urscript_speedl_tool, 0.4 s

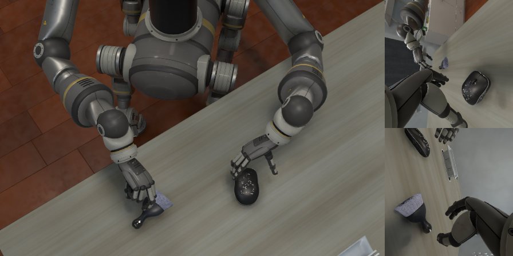R -136 1413 590, -19 86 -48, 81 -14 -57, 40, tips 13 13 104, 20 66 105, 5 66 105, -8 34 56, -18 33 50. L 153 1404 662, 4 86 -52, 100 -4 1, 81, tips 13 10 103, 18 -89 104, 3 -89 105, -11 -90 102, -24 -88 86. Camera 1502, 0 87 49, 100 0 0

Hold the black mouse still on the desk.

speedl(in_tool([0.002, 0.000, 0.022, 0.00, 0.07, 0.13]), a=5) # right
rq_move(128) # right
set_thumb([0.000, 0.000, 0.000]) # right
set_index([0.000, 0.000, 0.000]) # right
set_middle([0.000, 0.000, 0.000]) # right
set_ring([0.000, 0.000, 0.000]) # right
set_little([0.000, 0.000, 0.000]) # right
speedl(in_tool([0.005, -0.004, 0.020, 0.03, 0.05, -0.09]), a=5) # left
rq_move(0) # left
set_thumb([0.000, 0.000, 0.000]) # left
set_index([0.000, 0.000, 0.000]) # left
set_middle([0.000, 0.000, 0.000]) # left
set_ring([0.000, 0.000, 0.000]) # left
set_little([0.000, 0.000, 0.000]) # left
